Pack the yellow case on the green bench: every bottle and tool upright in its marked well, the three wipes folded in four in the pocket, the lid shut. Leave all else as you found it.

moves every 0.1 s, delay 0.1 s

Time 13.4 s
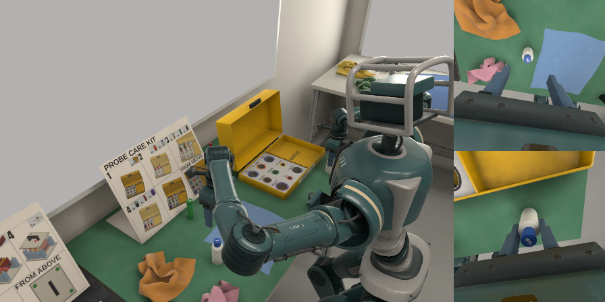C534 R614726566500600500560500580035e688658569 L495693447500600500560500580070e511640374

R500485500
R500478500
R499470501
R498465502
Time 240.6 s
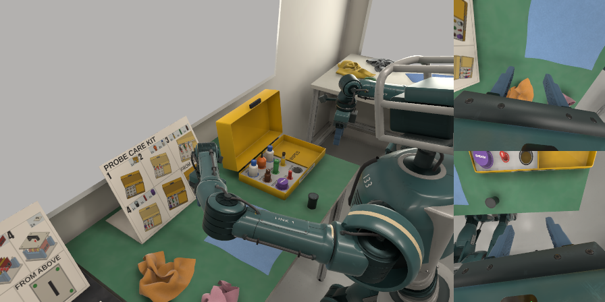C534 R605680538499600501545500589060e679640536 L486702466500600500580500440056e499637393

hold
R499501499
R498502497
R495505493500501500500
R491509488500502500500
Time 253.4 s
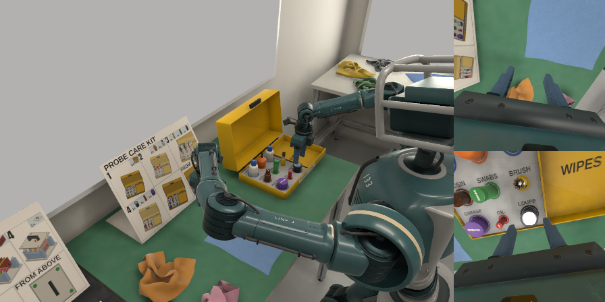C534 R577714558500600500560500580051e648637544 L486702466500600500580500440056e499637393

R505473490
R508473484
R510474478
R511475475
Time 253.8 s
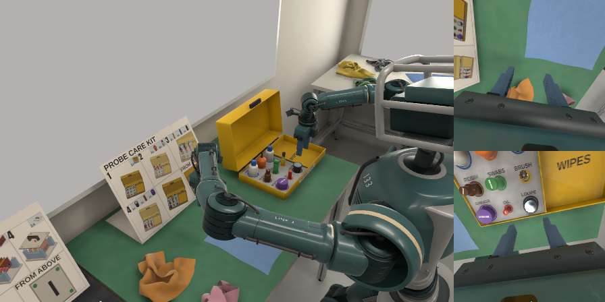C534 R579702553499600500560501580051e654634543 L486702466500600500580500440056e499637393

R511476475
R510480479
R508485484
R505490489e505494498
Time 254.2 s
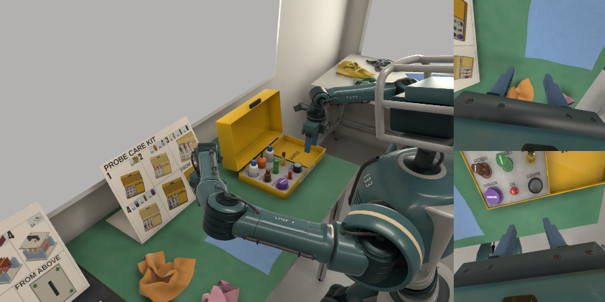C534 R584692543499600500560501580051e659633542 L486702466500600500580500440056e499637393

R503494493
hold
hold
hold
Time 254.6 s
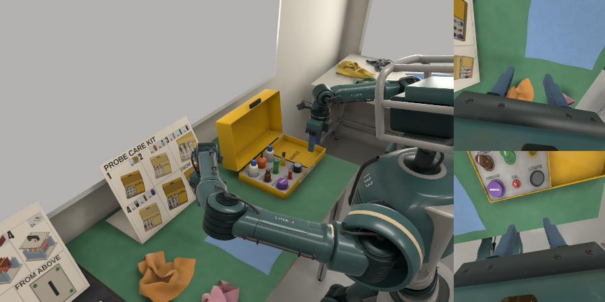C534 R585690540500600499560501580051e660632542 L486702466500600500580500440056e499637393

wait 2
R499500498500501500500
R497500495498502501500
R493500490495503503500
R489500485493505504500
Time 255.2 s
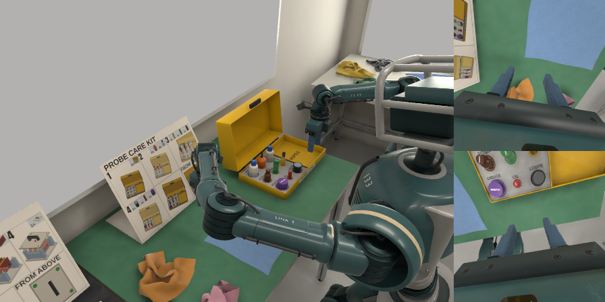C534 R584690538498600497561503579051e659632542 L486702466500600500580500440056e499637393

R486499480491507505500
R482497474488509506500e495498501
R479495468485511506500e494496501
R477493464482513506500e492495500
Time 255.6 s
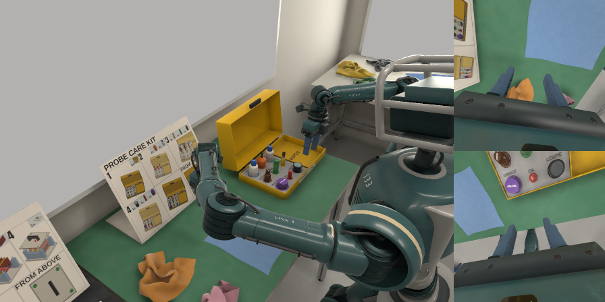C534 R576689529489598483569520569051e657631542 L486702466500600500580500440056e499637393

R474489461479516506500e492496500
R472484459476519505500e492498501
R470479456473521504500e491498501
R468474456470523502500e490499501
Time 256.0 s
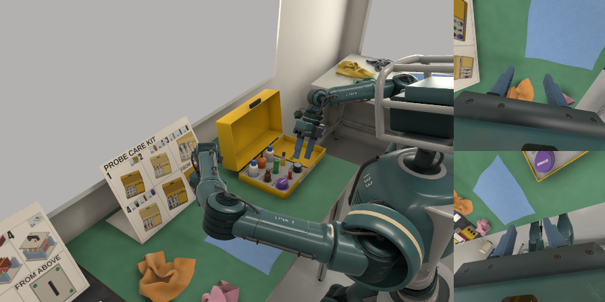C534 R564683511473586457581544538051e653629543 L486702466500600500580500440056e499637393

R466469458467525499500e488499501
R464465462464527496500e488498501
R463463468462528493500e486497500
R462461474460530490500e487499500
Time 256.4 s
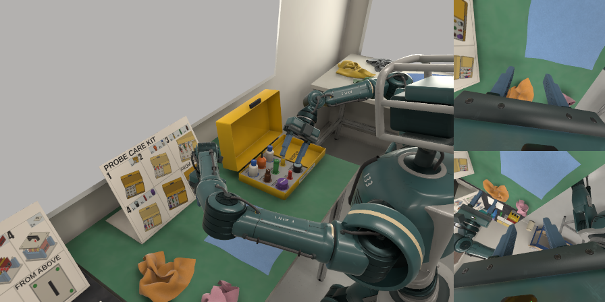C534 R549669494454559434587546481051e647628543 L486702466500600500580500440056e499637393

R461461482458531486500e487499500 L500500500
R461464490456530484500e486499500
R459470499456531482500e485500500
R459477508455532480500e484499499
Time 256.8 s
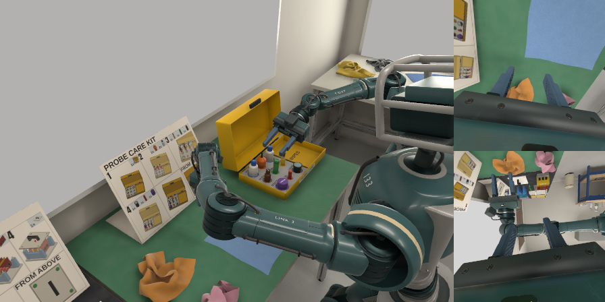C534 R531653488431527433569497428051e640627543 L486702466500600500580500440056e499637393

R460486516456532478500e484500499
R463497523458533477500e483502499
R467507527460533477500e484502499
R473517528462534476500e483501498
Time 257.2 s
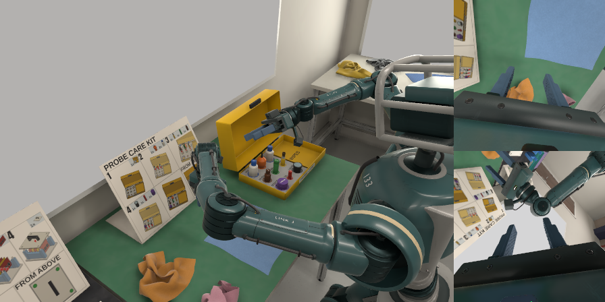C534 R514649496411517459519431430051e633627542 L486702466500600500580500440056e499637393

R481529527467533475500e481502497
R489536525471532475500e482502497
R499541521474531474500e483503497
R508544515478529473500e482503496
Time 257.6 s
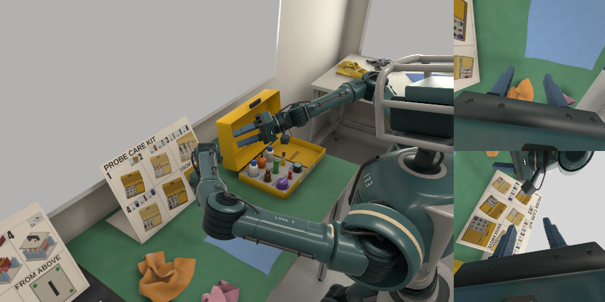C534 R508663507409539491463410477051e625628541 L486703466500600500580500440056e499637393

R516544508481526473500e484502496
R523542502484523473500e485502496
R528538497487521473500e484502495
R531534493489519473500e485501495
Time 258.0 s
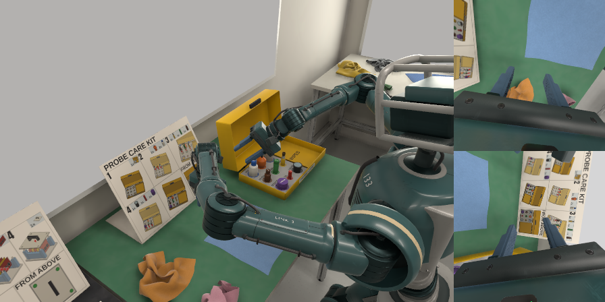C534 R516682509432573506430432522051e618629539 L486702466500600500580500440056e499637393

R533529490490516474500e486502495
R534523488492514476500e488502496
R534517487494511478500e489502496
R531512488495509480500e490502496
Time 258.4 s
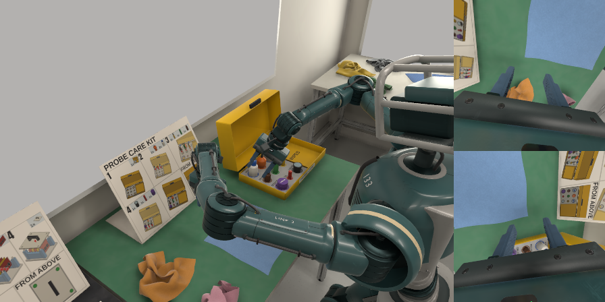C534 R531694504466594505418467548051e613630538 L486702466500600500580500440056e499637393

R528509489496508482500e491501496
R524506490497506484500e492502497
R520504491498504487500
R515502493498503490500
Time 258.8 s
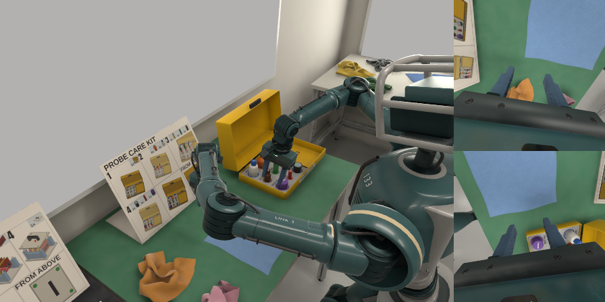C534 R542697498492600502419492558051e610631536 L486702466500600500580500440056e499637393

R511501496499502493500
R505500498
R502500499500500499500
hold
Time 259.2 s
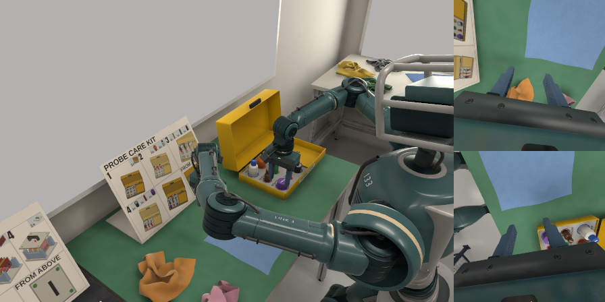C534 R546698497500600500420500560051e609631536 L486703466500600500580500440056e499637393

hold
R497502501 L500502500
R495504503 L500505500500500500497
R490509506 L500510500
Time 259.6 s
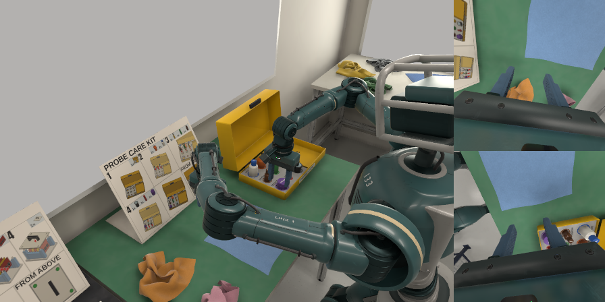C534 R545698497500600500420500559051e608631536 L486703466500600500580500440053e499637394

R486513508500500500497 L500514500
R481517511 L499519500
R477520514 L499523500500500500494
R474523515 L500528500
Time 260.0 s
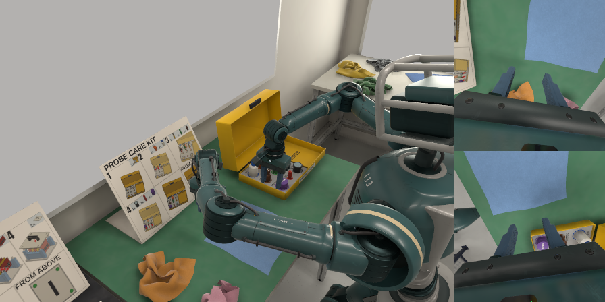C534 R537706502501600500420500560048e603636534 L486712466500600500580500440047e499642394

R473524515 L500530500500500500497
R473524515 L500530500
R474524516500500501496 L500528500
R474524515e482515488 L499522500e501509506
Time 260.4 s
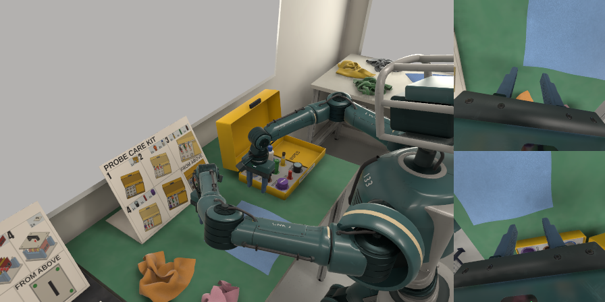C534 R526717509501600500420501560044e596644530 L486725466500600500580500440044e499649396

R476524514e482514485 L500516501
R482522510 L500514500
R488520506 L500514500
R494518503 L500514500
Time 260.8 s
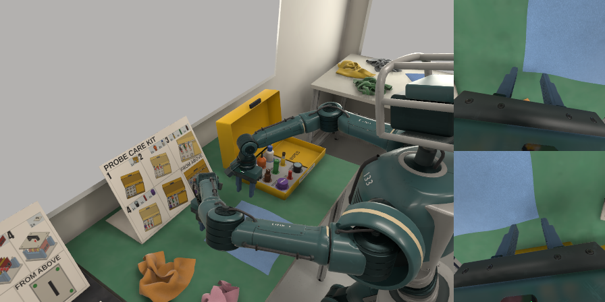C534 R518727514501600500420501560044e589650524 L486731466500600500580500440044e500651397

R497517501 L500513500
R499517501 L500510500
R500516500 L500507500
R500512500 L500505500
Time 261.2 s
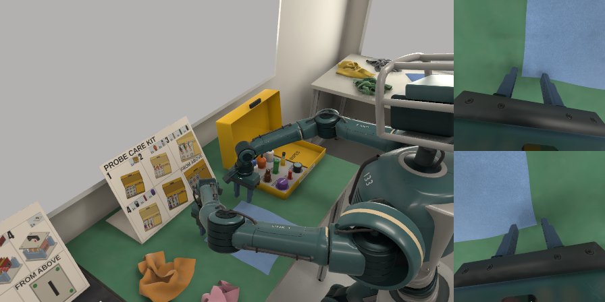C534 R518735514500600500420500560044e588655522 L486736466500600500580500440044e501654398

R499507500 L500503500
R500505500 L500503500
R500504500 L500503500
R500503500 L500502500
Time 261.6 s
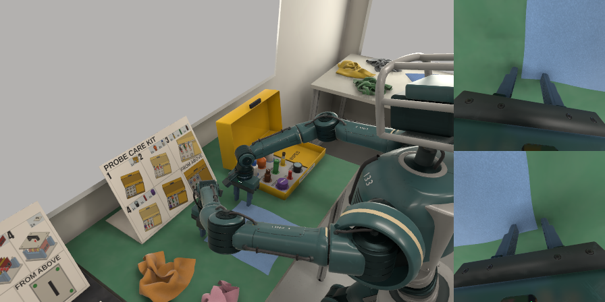C534 R518737514500600500420500560044e588657522 L486738466500600500580500440044e501655398

R500503500 L500502500
hold
R500501500
hold
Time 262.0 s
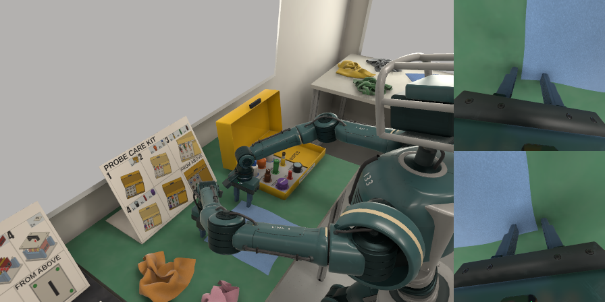C534 R518738514500600500420500560044e588657521 L486738466500600500580500440044e501655398

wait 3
L500501500
R500501500
R500502500 L500502501
R500503500
R500503500 L501503501
R500503500 L501504501
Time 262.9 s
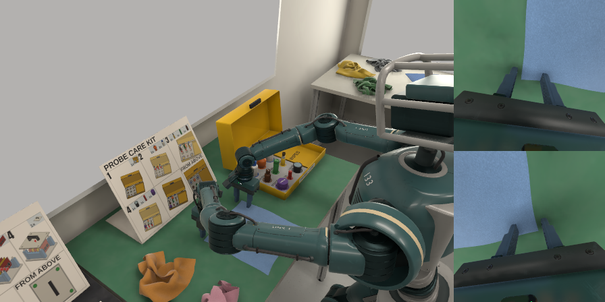C534 R518739514500600500420500560044e588657521 L486738466500600500580500440044e501655399

R500504500
L501505502
hold
hold
R500503500 L501503501
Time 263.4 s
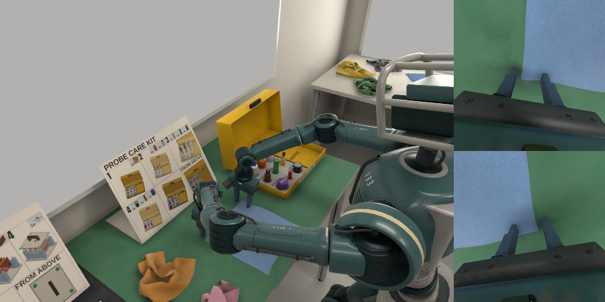C534 R518739514500600500420500560044e587658521 L486738466500600499580499440044e501655399

R500501500500500500460 L500502500501499500460
R500501500500500500460 L500501500501499500460
R499501500500500501460 L499501501500500501461
R499501501500500501467 L499501501500500501500
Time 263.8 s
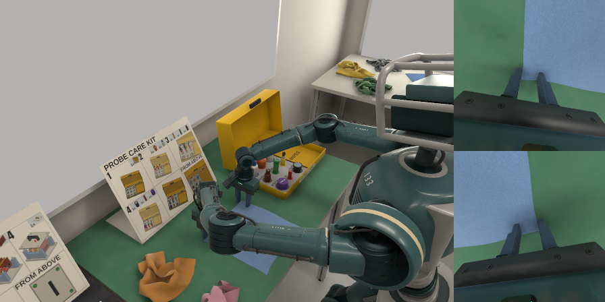C534 R518739514500600500420500560024e588658521 L486738466500600499580499440021e501655399

hold
hold
hold
R500501500
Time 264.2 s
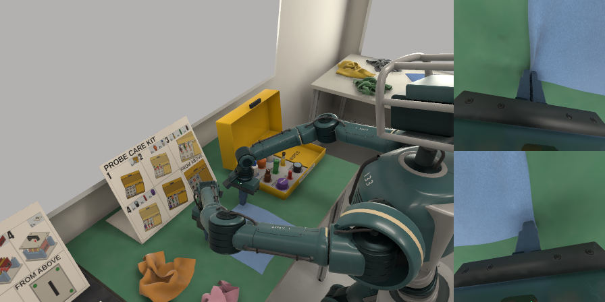C534 R518739514500600500420500560000e588658521 L486738466500600500580500440002e501655399

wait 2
R500500500
R500499500
R500496500
R500494500500500500514
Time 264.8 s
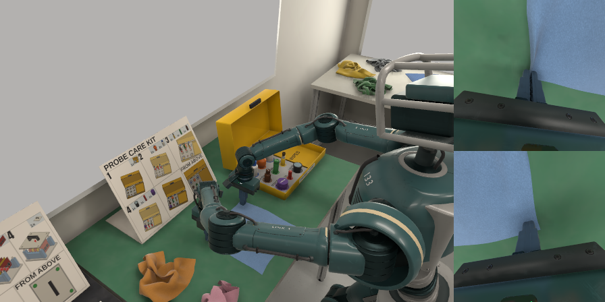C534 R518738514500600500420500560000e588657522 L486738466500600500580500440002e501655399

R501495501500500499500
R502497501500500499526
R503499500499500499500
R504500500499500499523
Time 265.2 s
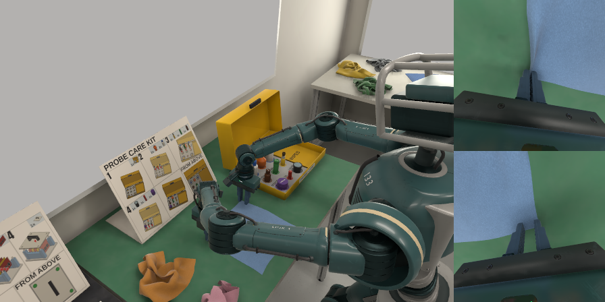C534 R519736514501600499420501560027e589656522 L486738466500600500580500440002e501655399

R503500500
R503500501500500499514
R503501501e499497501
R502503501
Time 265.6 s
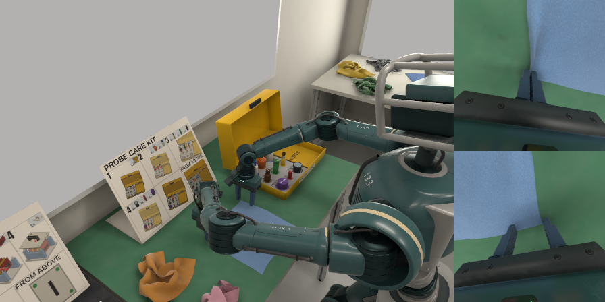C534 R520737514502600499420502560050e589656523 L486738466500600500580500440002e501656399

R501505501
R500505500
R500505500
R500504500
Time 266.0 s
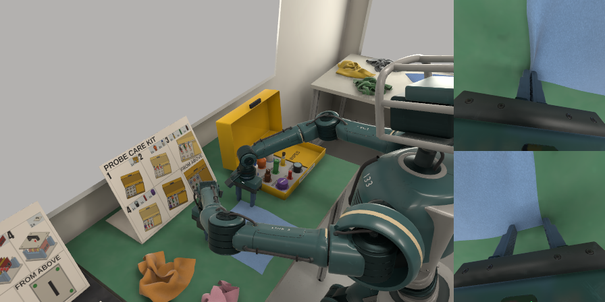C534 R520738514502600499420502560050e589657523 L486738466500600500580500440002e501656399

R500503500
R500503500
hold
R500503500499500499500
hold
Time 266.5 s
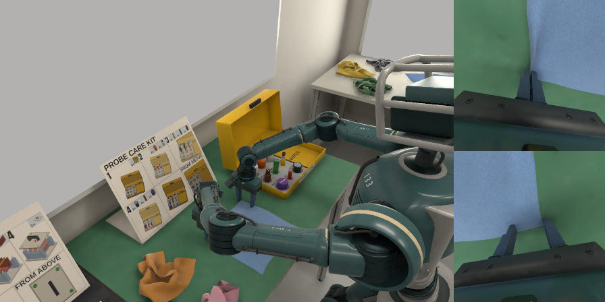C534 R520739515502600499420502560049e589657523 L486738466500600500580500440002e501656399

hold
R500503500500500500460
R500503500500500500460
R501503499500500499490
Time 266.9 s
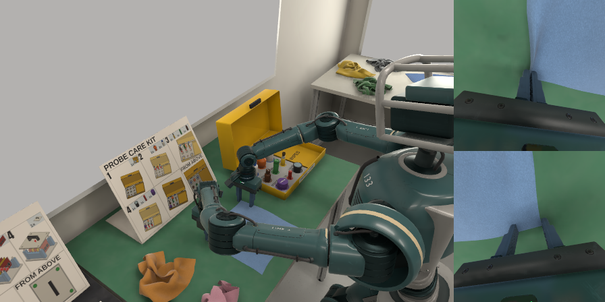C534 R520739515502600499420502560036e589657523 L486738466500600500580500440002e501656399

R501503499500500499490
R501503499499500499490
R501503499499500499490
R501503500500500500490
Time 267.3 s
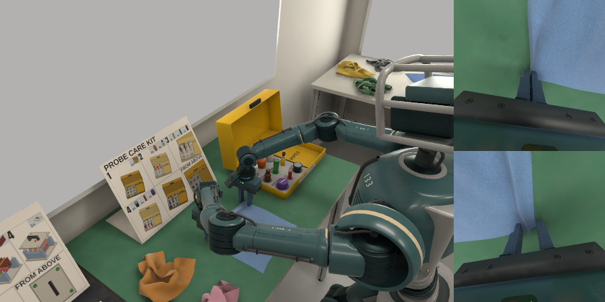C534 R520739514502600498420503560024e589657523 L486738466500600500580500440002e501656399

R501503500500500500490
R500503500500500500492
R500503500500500500492
hold
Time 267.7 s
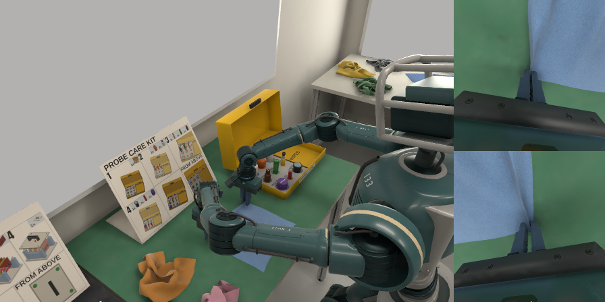C534 R521739514502600498420503560005e589657523 L486738466500600500580500440002e501656399

R499503501501500500495
hold
hold
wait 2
R500501501 L500499500
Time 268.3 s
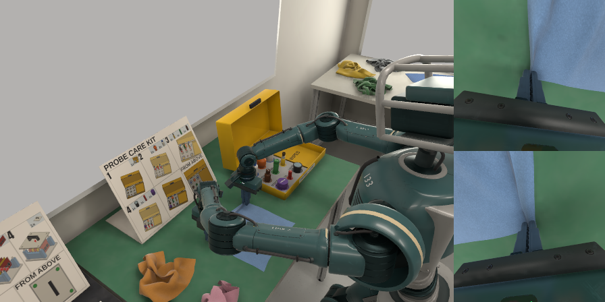C534 R521739514502600498420503559002e589657523 L486738466500600500580500440002e501656399

R500499501501501501500 L500497500501500501500
R500495501502501502500 L500492500
R501489500502500503500 L502487499502500502500
R503485498502500504500 L503483498503500503500e496485490
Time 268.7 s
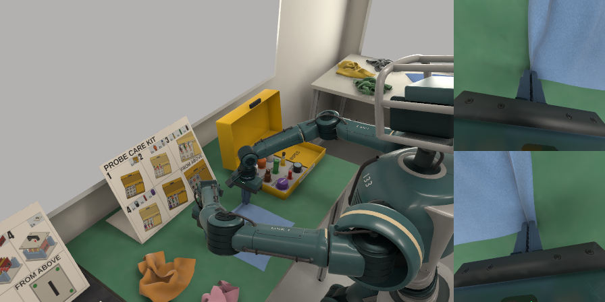C534 R521736514500600501420499560002e591655525 L487735466498600502580503440002e500654396

R504482497503500505500 L504481497503500503500
R506481496503500504500 L506479496502500504500
R507481495503500504500 L508479495502500504500
R509481494503500504500 L510480493503500504500
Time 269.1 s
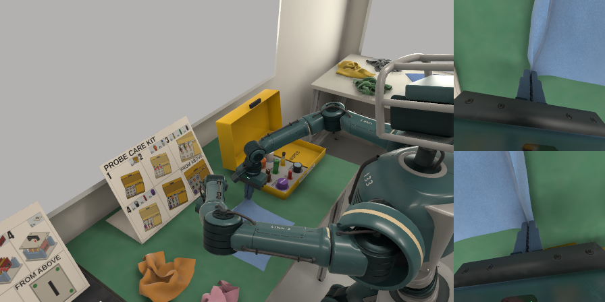C534 R523728513492600506420491560002e595649529 L489726464492600506580510441002e498647391

R511483493503500504500 L511482491503500504500
R512485491503500504500 L512485490503500504500
R513487490503500504500e510484506 L514487490503500503500
R514489490503500503500 L515489489503500503500e499491485
